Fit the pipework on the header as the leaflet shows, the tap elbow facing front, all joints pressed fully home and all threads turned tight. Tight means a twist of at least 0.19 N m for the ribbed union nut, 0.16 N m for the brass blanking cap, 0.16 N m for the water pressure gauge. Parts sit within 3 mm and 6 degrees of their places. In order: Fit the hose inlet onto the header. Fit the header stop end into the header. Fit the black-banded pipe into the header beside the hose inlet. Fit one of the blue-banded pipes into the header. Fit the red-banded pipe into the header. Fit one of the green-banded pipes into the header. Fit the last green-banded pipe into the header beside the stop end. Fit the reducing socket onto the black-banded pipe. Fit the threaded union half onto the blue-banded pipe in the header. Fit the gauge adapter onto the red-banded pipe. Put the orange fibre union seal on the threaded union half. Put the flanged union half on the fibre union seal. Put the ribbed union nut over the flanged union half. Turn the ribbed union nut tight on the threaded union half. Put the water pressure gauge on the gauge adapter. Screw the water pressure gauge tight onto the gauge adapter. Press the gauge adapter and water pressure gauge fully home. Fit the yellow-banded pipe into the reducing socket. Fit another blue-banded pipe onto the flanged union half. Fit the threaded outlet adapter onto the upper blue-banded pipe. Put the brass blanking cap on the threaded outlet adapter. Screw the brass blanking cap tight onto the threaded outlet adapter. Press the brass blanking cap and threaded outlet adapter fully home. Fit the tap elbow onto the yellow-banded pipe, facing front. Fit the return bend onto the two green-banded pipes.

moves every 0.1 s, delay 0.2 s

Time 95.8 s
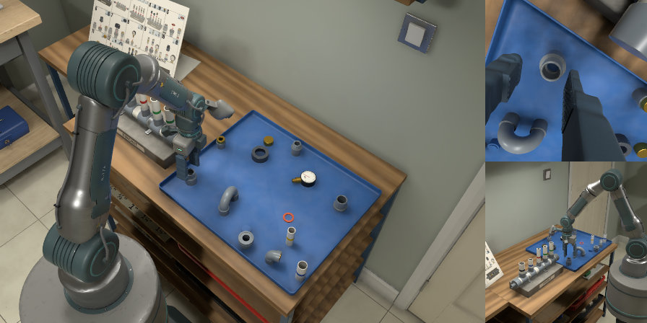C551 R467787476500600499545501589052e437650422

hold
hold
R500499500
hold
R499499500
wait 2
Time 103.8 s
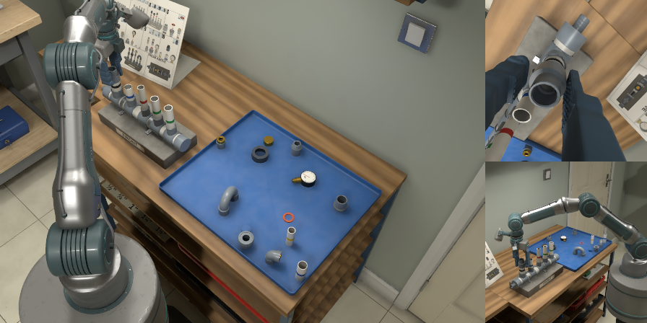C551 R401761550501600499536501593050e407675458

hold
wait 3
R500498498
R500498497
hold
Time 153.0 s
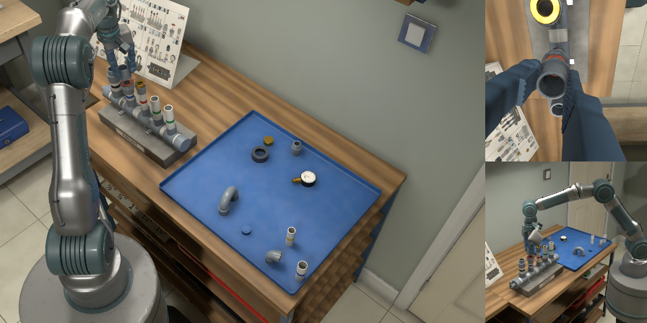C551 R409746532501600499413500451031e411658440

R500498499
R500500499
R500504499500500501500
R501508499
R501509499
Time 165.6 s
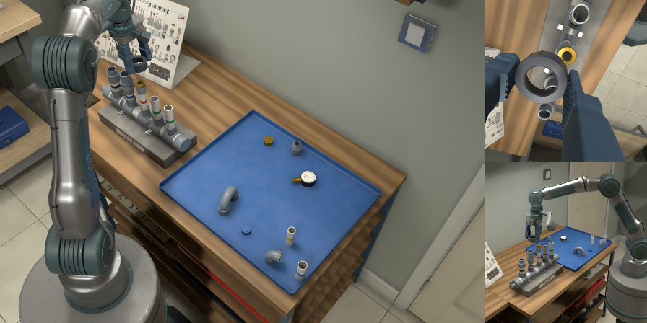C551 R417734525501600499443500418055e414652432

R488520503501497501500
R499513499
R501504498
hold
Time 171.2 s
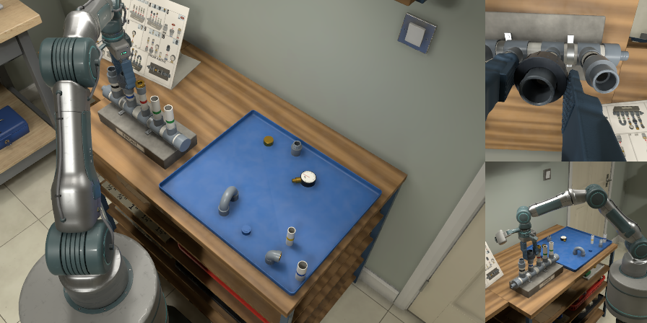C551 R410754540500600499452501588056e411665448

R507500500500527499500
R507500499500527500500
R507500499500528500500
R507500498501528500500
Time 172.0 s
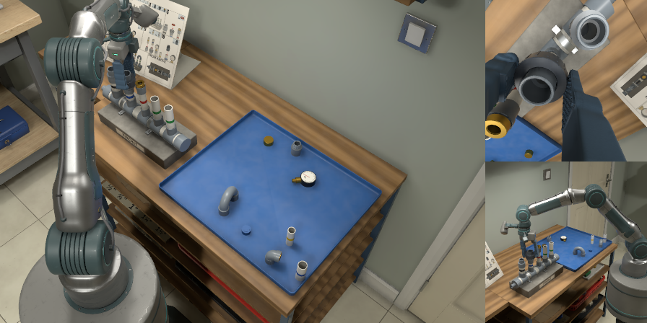C551 R415754540501600499528501596056e413665449

R506500495500528500500
R505500494500527500500
R505500493500527500500
R505500493500528500500
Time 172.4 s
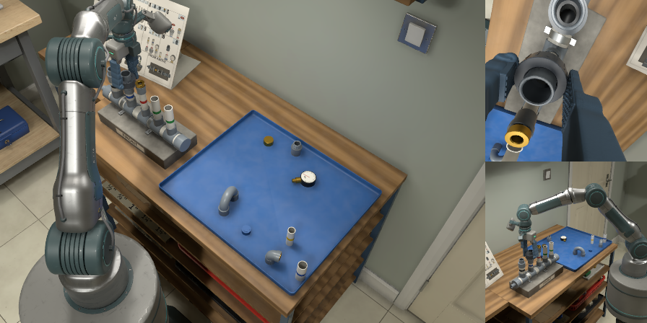C551 R417754539500600499563501578056e414664448

R504501492500528500500
R504501492500528500500
R503501492500527499500
R502501493500522499500
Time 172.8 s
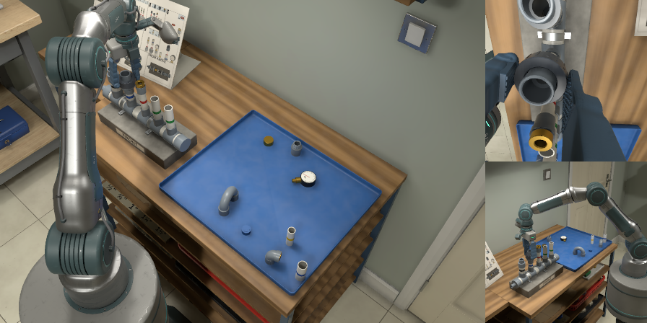C551 R419754537500600499588501548056e415663446

R501501494500516500500
R501501496500509500500
hold
hold
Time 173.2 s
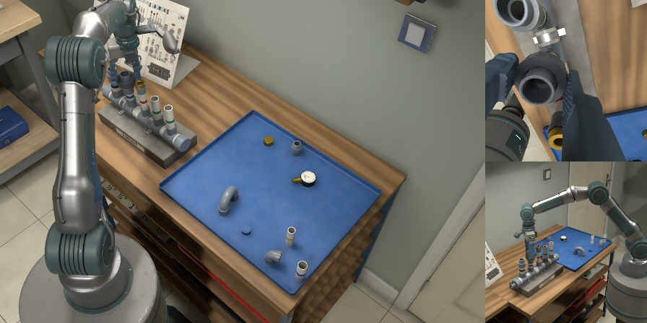C551 R420754535500600500597500526056e415662445

hold
R500500498500499500510
R501498498
R502490499
R503480499
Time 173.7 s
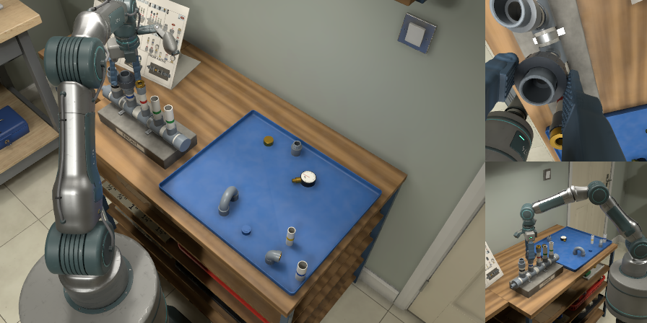C551 R420754535500600499597500524056e415662445

R502475499
R501478499500499500500
R499486500500492500500
R498494503500484500500
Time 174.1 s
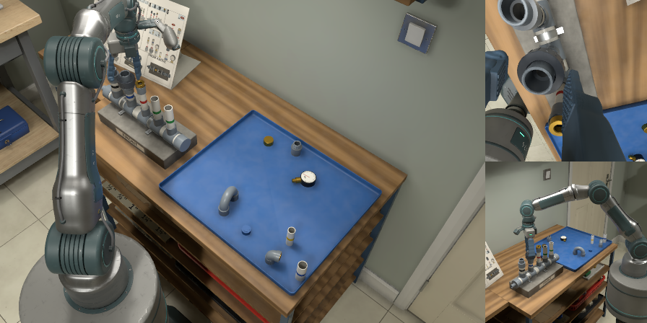C551 R421748535500600499597500525066e416660443

R497499505500473500500
R495499507500464500500
R492498508501453500500
R489499508501446500500
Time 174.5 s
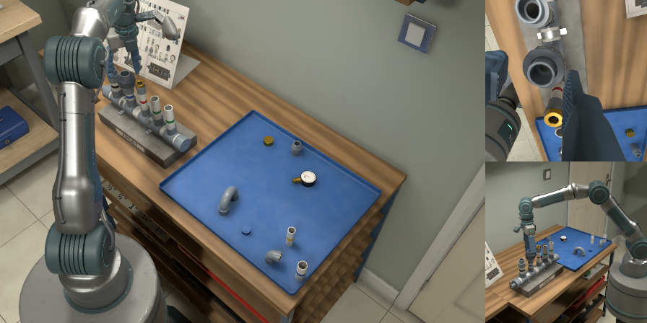C551 R420746537500600499587501550066e415662445

R487499506501442500500
R486499504500441500500
R485498501500441500500
R485498498501441500500
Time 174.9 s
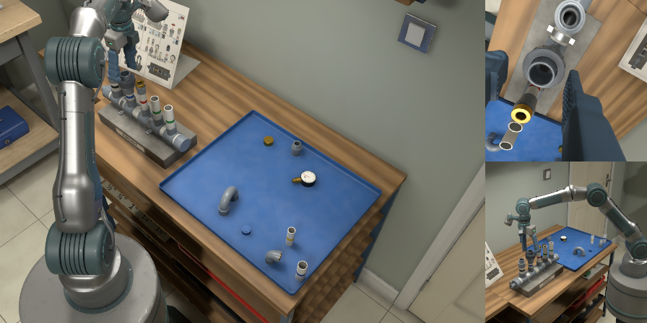C551 R415746541500600499529501596066e413664448

R485498494501441501500
R486498491500441501500
R488499489500442500500
R490498487500442500500
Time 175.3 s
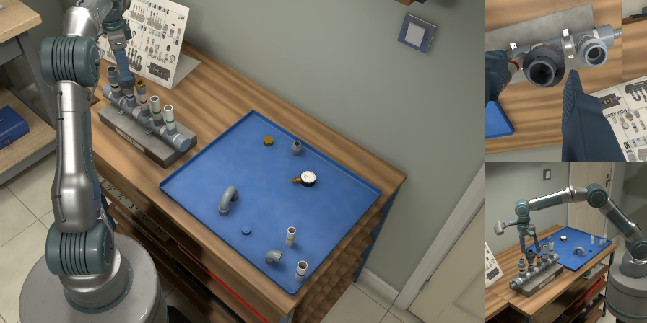C551 R409746540501600499449501586066e410663446

R493498484500441500500
R496499484500441501500
R500499483500441501500
R502498483499441500500
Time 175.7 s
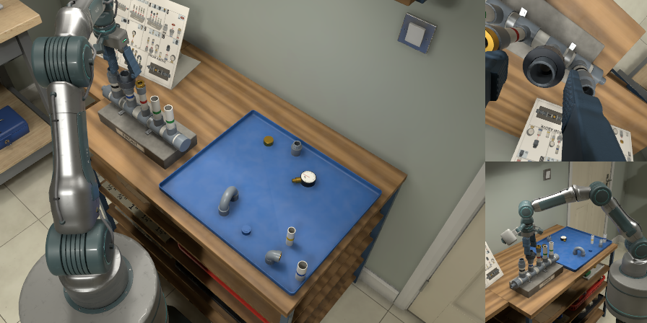C551 R406746535502600500402502522066e409659442

R505498484499441500500
R508498486500442500500
R511499488500442500500
R513498489500441500500
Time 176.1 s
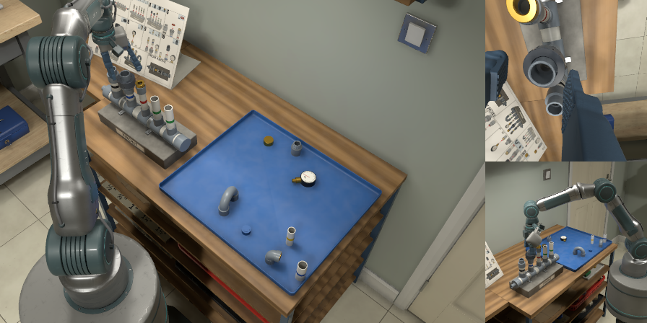C551 R407746529501600500418500443066e410655437

R514499492499441499500
R516498495499441499500
R515499499500441499500
R515499502500441500500
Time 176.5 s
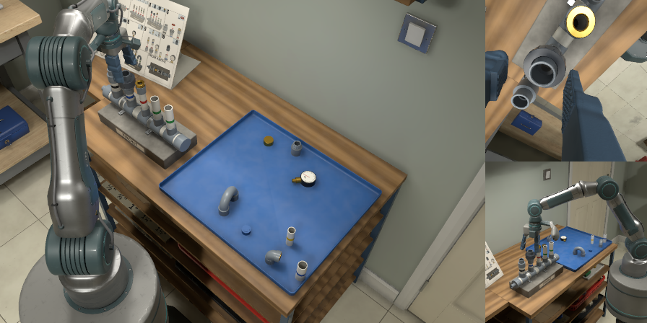C551 R412746526501600500486500401066e412654435

R514499505500442500500
R513498507500443499500
R510498508500448499500
R507498508500456499500
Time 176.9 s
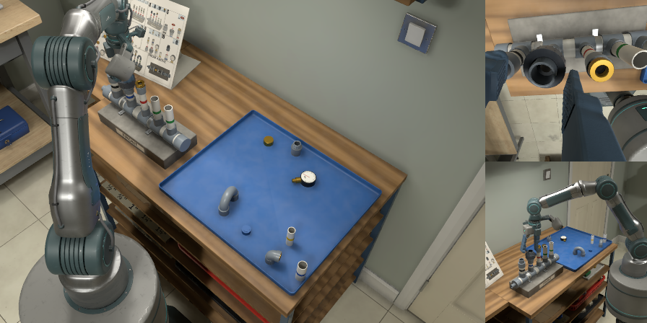C551 R418746528499600500563500422066e415655437

R504499506500467499500
R503500504501477500500
R501506501501487500500
R501514500
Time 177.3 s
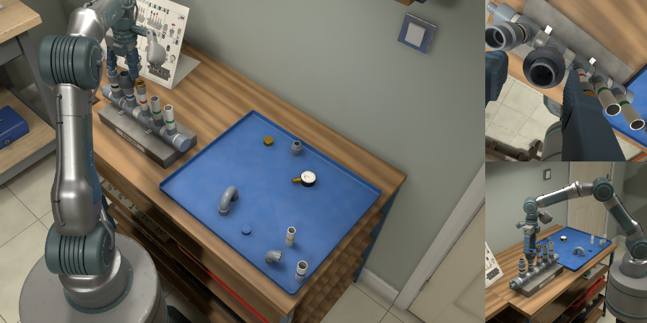C551 R420746531500600499595499468066e415657439

R500518499
R500517499500501500496
R499511498
R498507499
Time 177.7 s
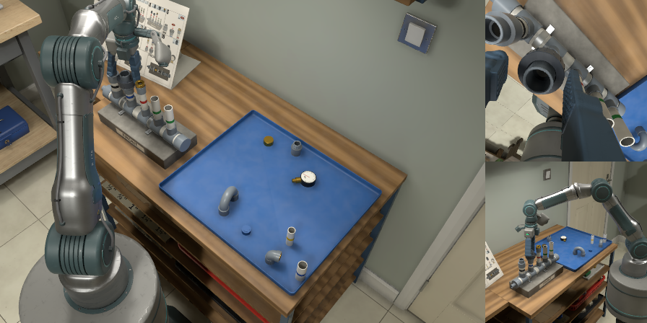C551 R421752531500600499597500476066e416659441

hold
hold
hold
hold
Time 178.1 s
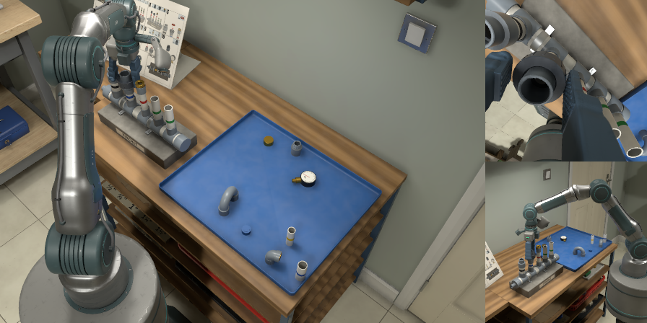C551 R420755532500600499597500475062e415659442

hold
R500498498
R499497498500500500493
hold
R499497499
hold
R500498499501501500500
R500498497501505500500
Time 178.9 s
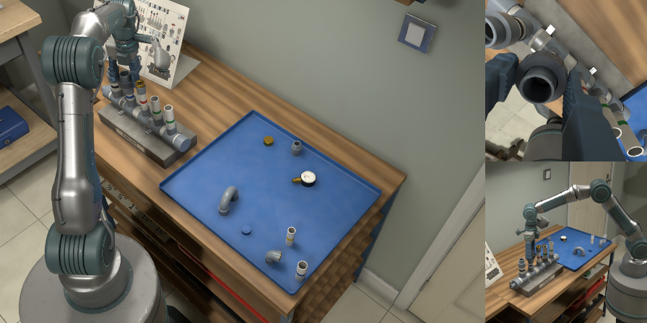C551 R420754531500600499597500475056e415659442

R499498495500511500500
R498498494500519500500
R497498493500525500500
R497498493500527500500
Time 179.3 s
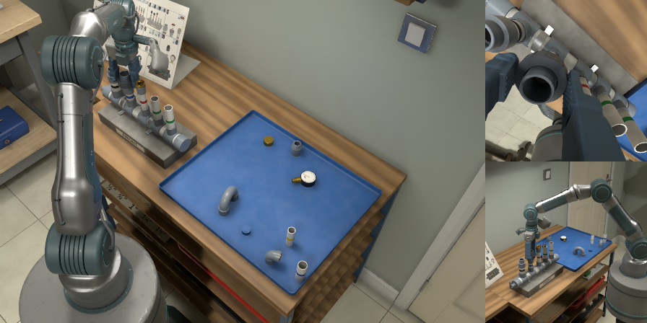C551 R419754530500600499592499461056e415658441

R496498493500528500500
R496499494500528500500
R495498494500528501500
R494498494500527501500
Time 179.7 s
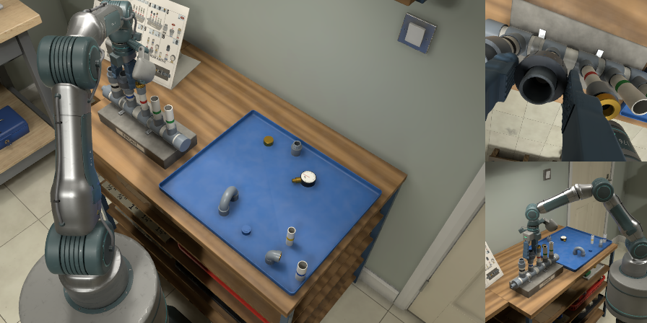C551 R418754528501600500571499429056e414657439

R494498495500527500500
R494498496500528500500
R494498497500528500500
R494499497500528501500
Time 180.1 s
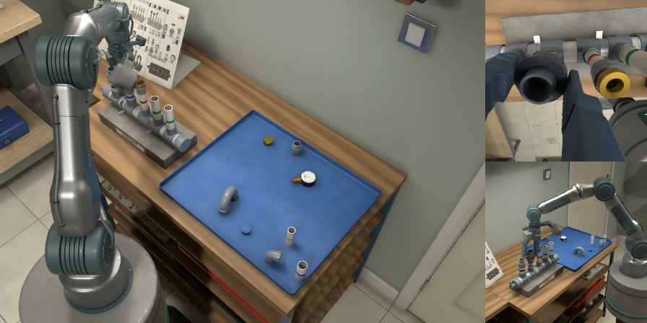C551 R416754527501600499538499408056e413656438

R493499498500527500500
R493499498500527500500
R493499499500527500500
R494499499500528501500
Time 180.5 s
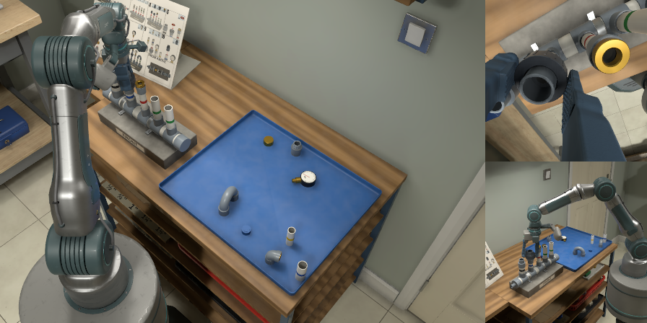C551 R413754526501600499501499400056e412656438

R494499500500528501500
R494499501500528500500
R494499502500527500500
R494499502500527500500
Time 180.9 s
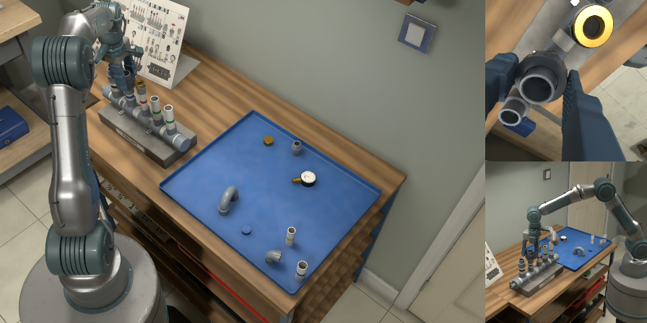C551 R410754527501600499462499407056e411656438

R495499502500528500500
R495499503500528500500
R496499503501528500500
R496499504501528500500
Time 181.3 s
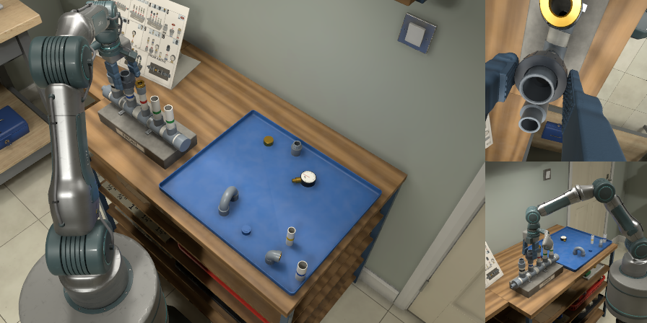C551 R408754528501600499430500429056e410657439

R497499504500528501500
R497499505500527501500
R498499505500527500500
R499499505501527500500
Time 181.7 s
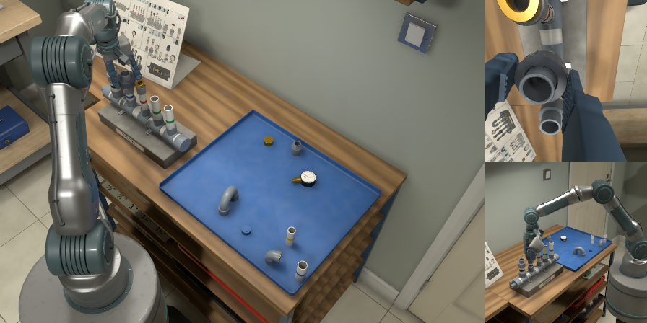C551 R407754531500600499408500461056e410659441

R499499505501528500500
R500499505500528500500
R501499506500528500500
R501499505500528500500
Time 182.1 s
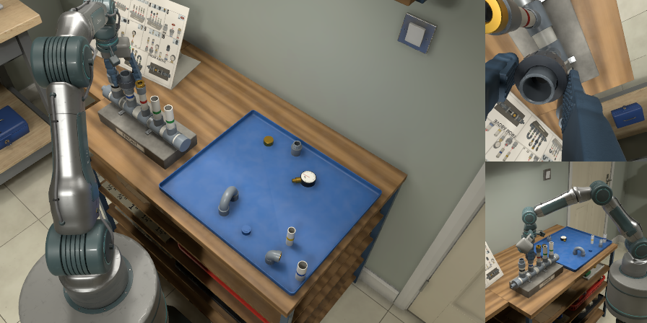C551 R406754533501600499400501499056e410660443

R502499505501528500500
R503499505501527500500
R503499505501527500500
R504500504500527500500
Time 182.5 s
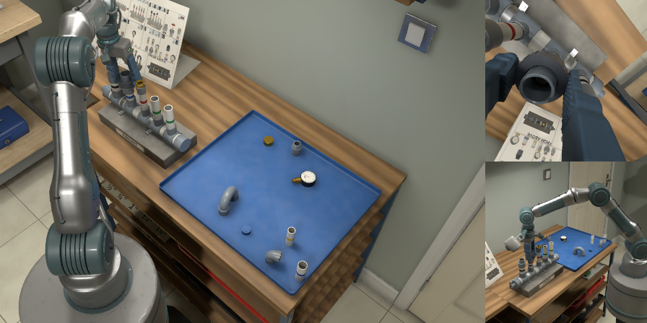C551 R407754536500600499407501537056e410662445

R505500504500528500500
R505500503500528500500
R506500503501528500500
R506500502500527499500
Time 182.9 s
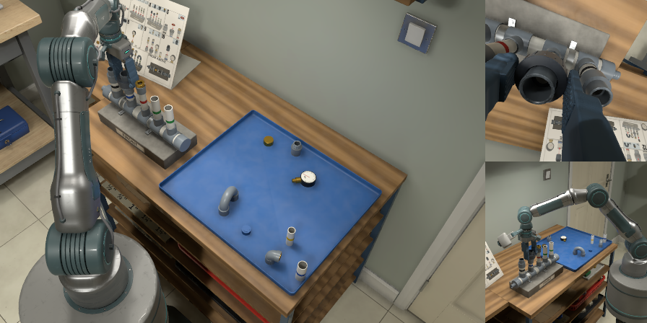C551 R408754538500600499429501570056e411664447

R506500502500527499500
R507500501500528500500
R507500500501528500500
R507500500500528500500
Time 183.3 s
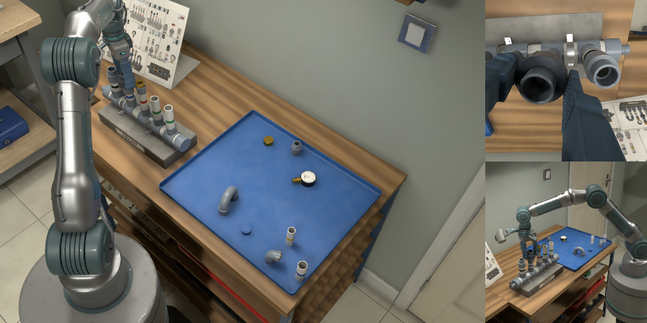C551 R410754540500600499460501592056e411665448

R507500499500527499500
R508500498500527499500
R507500497500527500500
R507500497500528500500
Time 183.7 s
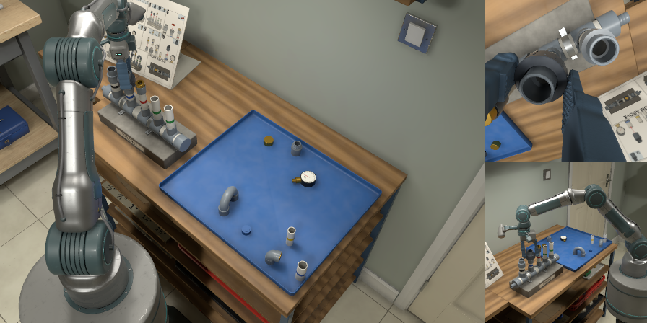C551 R413754540500600499498501600056e413665449

R507500496500528500500
R507500496500528499500
R507500495500528499500
R506500494500527499500
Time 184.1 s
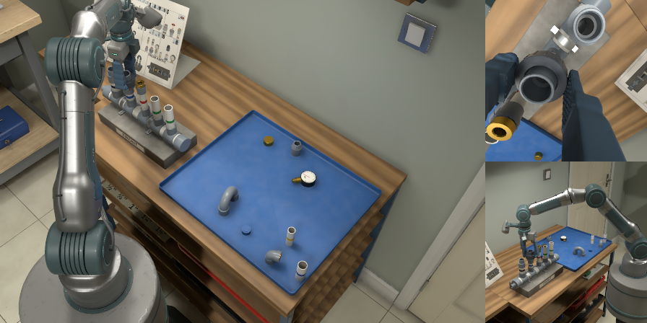C551 R416754540500600499537501593056e414665448

R506500494500527500500
R505500494500527500500
R505500493500528500500
R504500492500528499500
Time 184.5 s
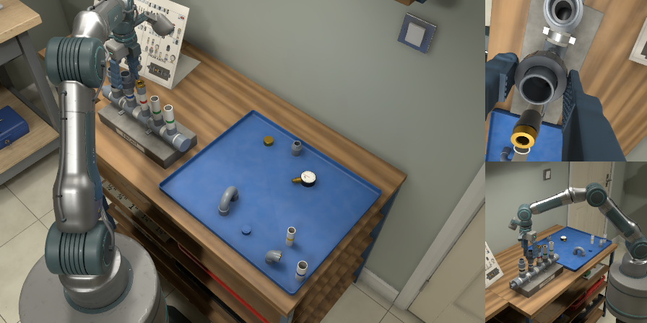C551 R418754538500600499569501572056e415664447

R504500492500528500500
R503500492500527500500
R503500492500526500500
R501500493499522499500
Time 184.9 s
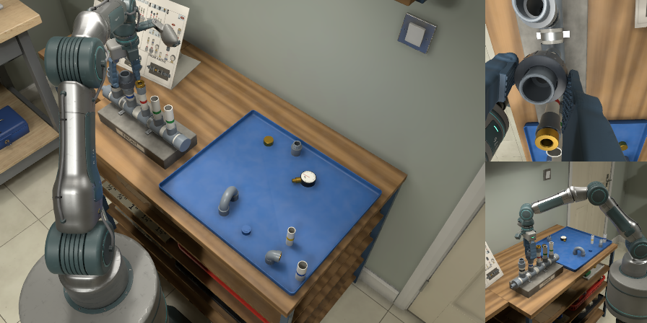C551 R419754536499600500590501544056e415662445

R501500494499516499500
R500500496500509500500
R500500497500503500500
hold
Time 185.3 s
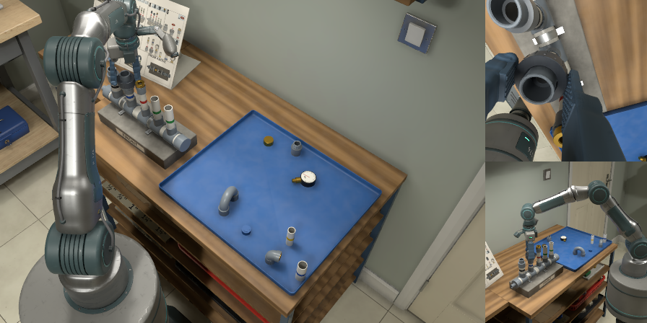C551 R420754534500600500599500516056e415661444

R500500498
hold
R500500498500499500507
R501499499
R501494499500499500509
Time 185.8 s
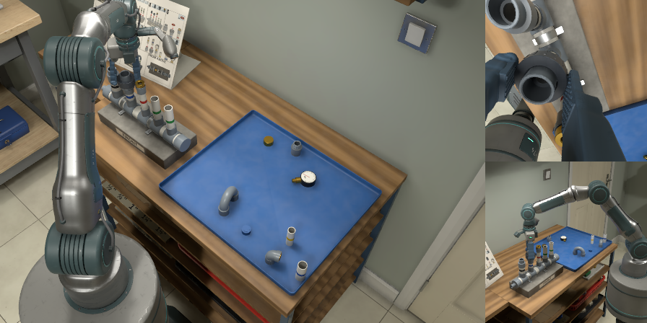C551 R420754534500600499599500516056e415661444

R502484499
R502476499
R502475498
R501482500500496499500
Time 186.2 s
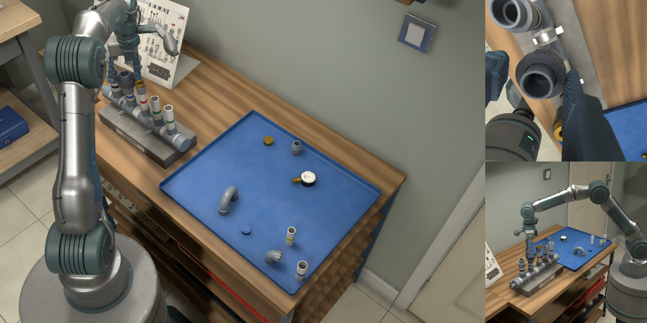C551 R421750534500600499599500516065e416660443

R500491502500488500500
R498497505500478500500
R497499507500468500500
R494498508500458500500
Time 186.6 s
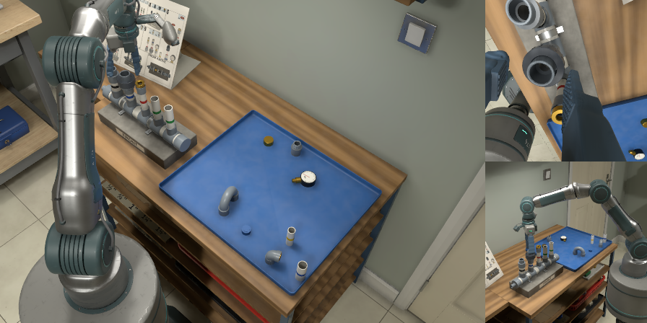C551 R421745536500600499595500531065e416660443

R491498509501448500500
R488499508501442500500
R486499506501440500500
R485499504501440500500
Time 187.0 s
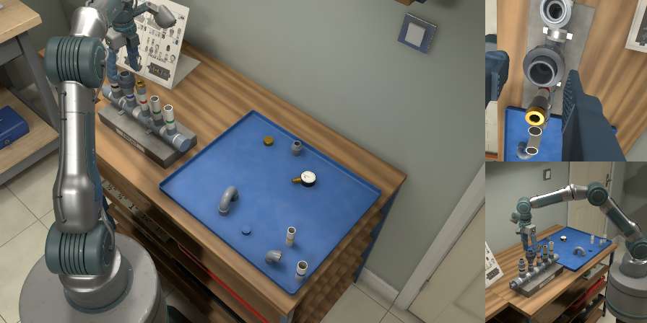C551 R417745539500600499554501584065e414663446

R485499501500441501500
R485498497500441501500
R485498494500440501500
R486498490501440500500
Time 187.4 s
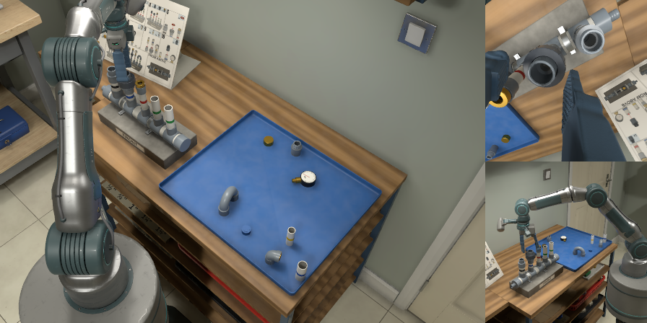C551 R411746541500600498474502597065e412664448

R488499488501440500500
R491498486500441501500
R494498484500441501500
R497499483500441501500
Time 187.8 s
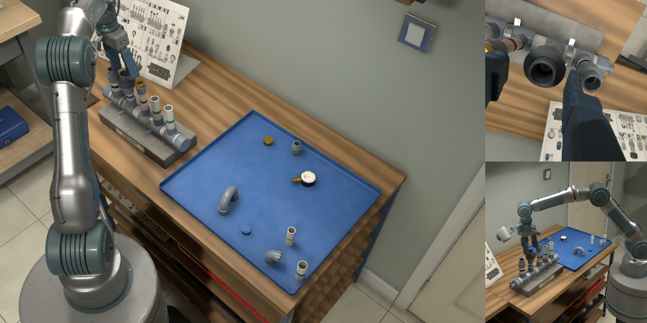C551 R406745537501600499411501545065e410661444

R500498482500440500500
R503498483500440500500
R506498484500440500500
R510498486499441500500
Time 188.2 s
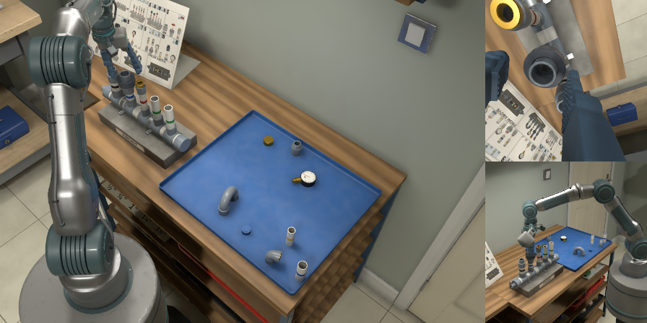C551 R406745530501600500407501464065e410657438

R512499488499441500500
R514499491499440500500
R515498493500440500500
R516498496500440499500
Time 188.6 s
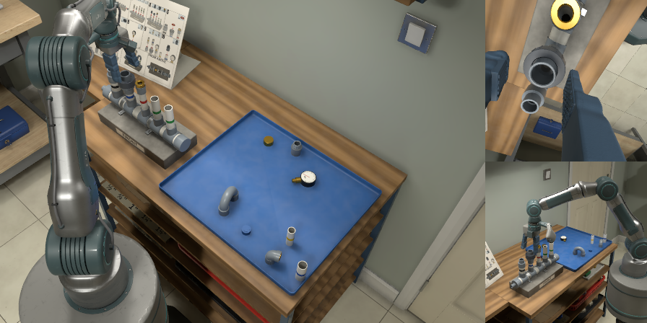C551 R410746526500600499464500407065e412654435

R515499500500440499500
R515499504500440499500
R514499507500441500500
R512498507500445500500
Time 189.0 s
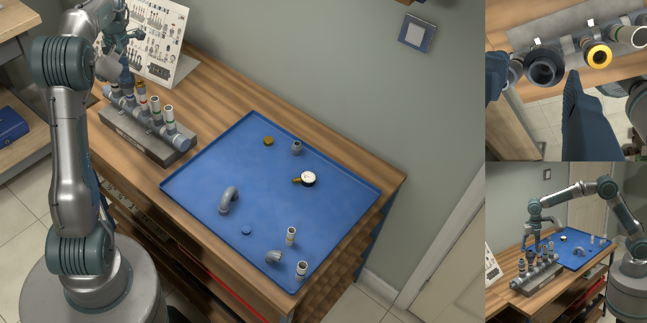C551 R417745526500600499545499411065e414654435

R509498508501451500500
R506499507501461499500
R503499506501471499500
R501503503500482499500
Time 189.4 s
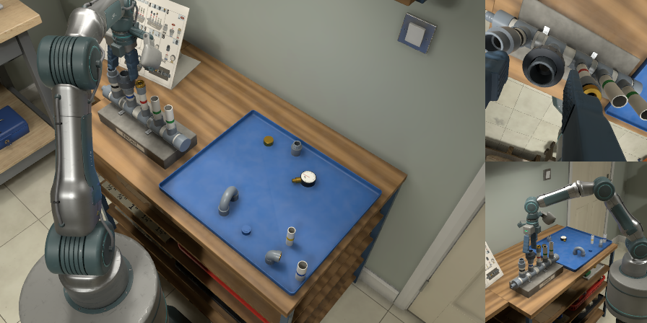C551 R420745530500600499592500460065e416657438

R500510500500492500500
R500516499
R500517499
R500514499501500500497
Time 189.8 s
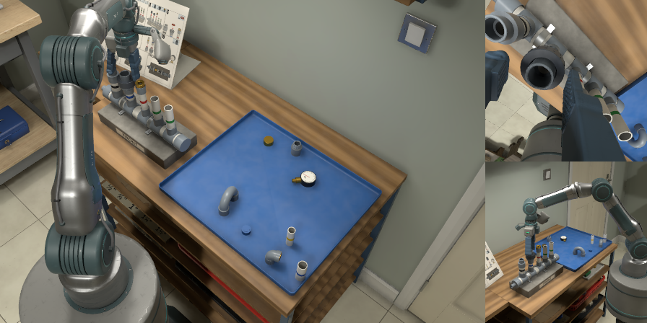C551 R421749531500600499597500476065e416658440

R499510498
R499505498
hold
hold
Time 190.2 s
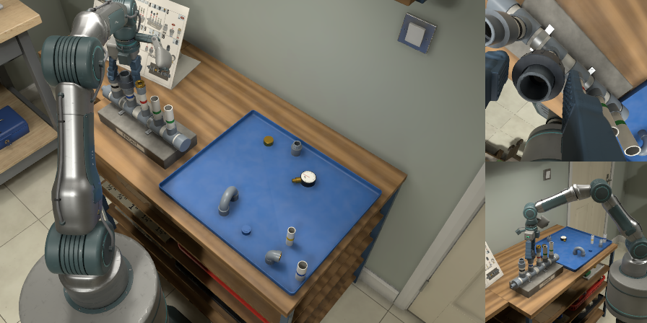C551 R420754531500600499597500476062e416659441

R500498499
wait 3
R499498499
R498497499500500500493
R498497499
hold
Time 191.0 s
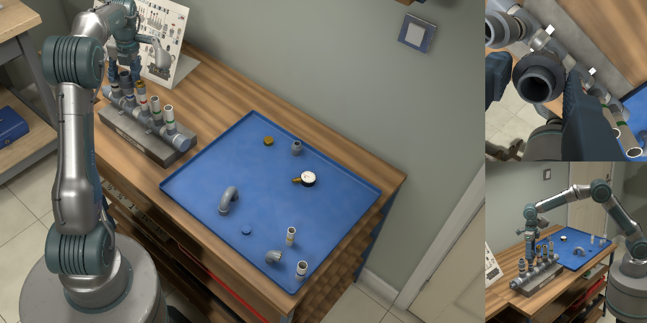C551 R420754531500600499597500476062e415659441

hold
R500498498500501500500
R500498497500506500500
R499498496500512500500
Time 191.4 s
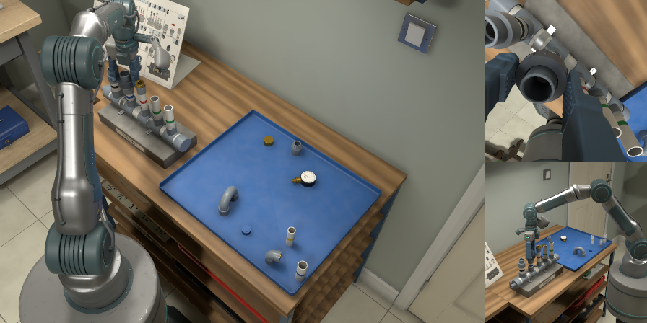C551 R420754531500600499597500475055e415659441

R498498494500519500500
R497498493500524500500
R497498493500527500500
R496499493500528500500
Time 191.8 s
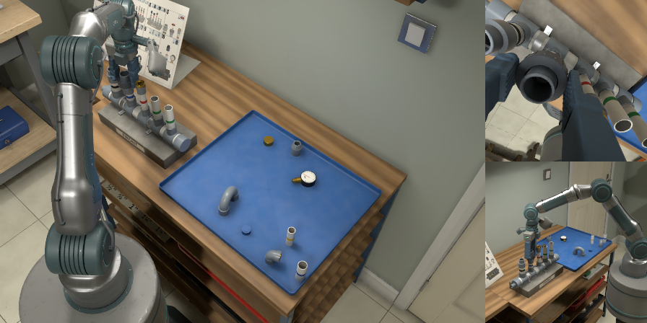C551 R419754530500600499588500453055e415658440

R496499493500528500500
R495499494500528500500
R495499495500528500500
R494499495500528500500
